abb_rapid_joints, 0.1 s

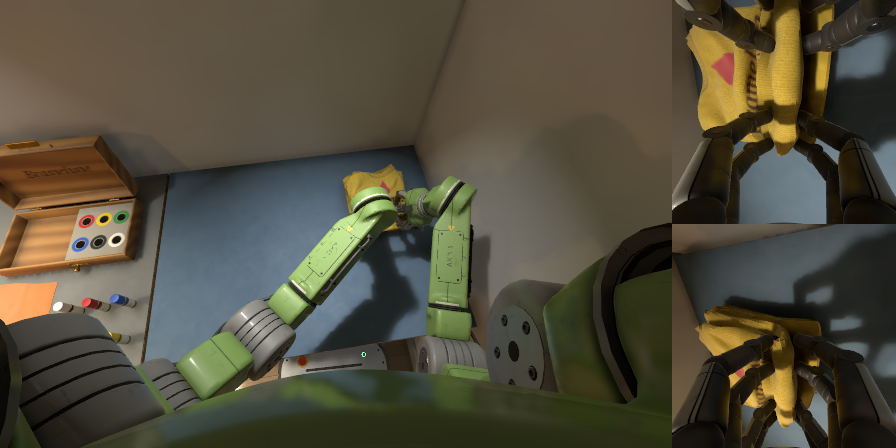R joints 13 -30 46 90 162 100 -48, 478 -237 70, 42 12 -90, -90 -5 -43, 21, tips 19 -19 147, 18 18 147, -18 19 147, -18 -19 147. L joints -47 -9 48 62 13 -96 78, 474 -128 70, 44 -8 -90, -90 -5 -43, 23, tips 18 19 147, 18 -20 147, -18 -19 146, -18 19 147. Torso joints 739. Base. Head -6 63. Camera 95 -8 785, 45 -4 -89, -10 -100 0
T_ROB_R: MoveAbsJ [13.4,-30.0,45.7,90.4,161.8,100.0,-47.5], vmax, fine, tool0;
T_ROB_R: g_MoveTo 21.1;
T_ROB_R: Set_thumb [18.6,-18.8,146.7];
T_ROB_R: Set_index [18.4,18.4,146.6];
T_ROB_R: Set_middle [-18.4,19.0,146.7];
T_ROB_R: Set_ring [-18.4,-18.7,146.5];
T_ROB_L: MoveAbsJ [-47.1,-8.6,48.0,62.0,13.3,-95.8,77.6], vmax, fine, tool0;
T_ROB_L: g_MoveTo 23.3;
T_ROB_L: Set_thumb [18.5,19.4,146.6];
T_ROB_L: Set_index [18.4,-20.0,146.7];
T_ROB_L: Set_middle [-18.4,-19.4,146.4];
T_ROB_L: Set_ring [-18.4,18.9,146.6];
Set_torso [738.7];
Set_base [0.0,0.0,0.0];
Set_head [-5.7,63.0];

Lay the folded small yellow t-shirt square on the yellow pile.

T_ROB_R: MoveAbsJ [13.5,-30.0,45.8,90.4,161.7,100.1,-47.6], vmax, fine, tool0;
T_ROB_R: g_MoveTo 25.5;
T_ROB_R: Set_thumb [18.6,-21.2,146.7];
T_ROB_R: Set_index [18.4,21.4,146.6];
T_ROB_R: Set_middle [-18.4,21.0,146.7];
T_ROB_R: Set_ring [-18.4,-21.2,146.5];
T_ROB_L: MoveAbsJ [-47.2,-8.7,48.0,62.0,13.3,-95.9,77.7], vmax, fine, tool0;
T_ROB_L: g_MoveTo 26.9;
T_ROB_L: Set_thumb [18.5,21.3,146.7];
T_ROB_L: Set_index [18.4,-22.0,146.7];
T_ROB_L: Set_middle [-18.4,-21.5,146.5];
T_ROB_L: Set_ring [-18.4,21.8,146.6];
Set_base [0.0,-0.1,0.0];
